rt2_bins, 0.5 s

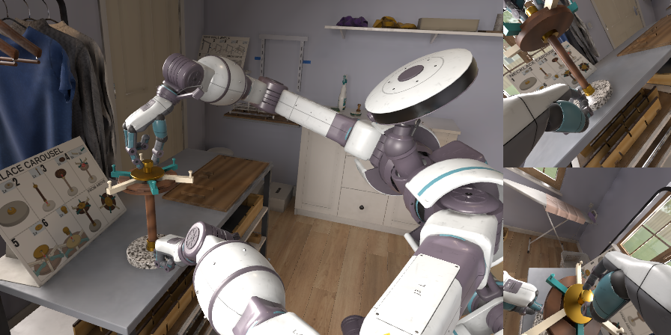R 812 -40 1115, 1 1 -100, 85 53 1, 11, tips 15 36 154, 28 79 155, 9 55 88. L 741 67 830, 20 -16 -97, -76 59 -26, 0, tips 45 -96 117, 40 -136 150, 8 -50 80. Base. Camera 538 864 1469, 0 -93 -37, -100 -1 4

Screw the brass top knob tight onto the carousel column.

0 128 128 128 128 128 128 214 125 113 131 127 142 131 128 128 128 128 128 128 128 128 128 255 128 128 128 128 128 128 128 128 128 128 128 128
